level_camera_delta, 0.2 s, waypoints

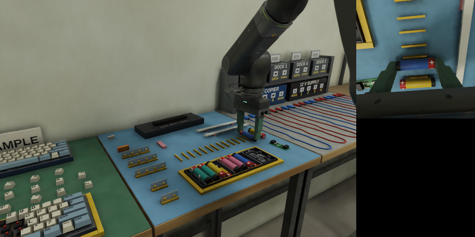R 224 314 730, 0 100 0, -49 0 87, 64. Base. Camera 337, -1 34 94, 100 2 0

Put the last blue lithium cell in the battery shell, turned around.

R500492500500500500494 B500500500
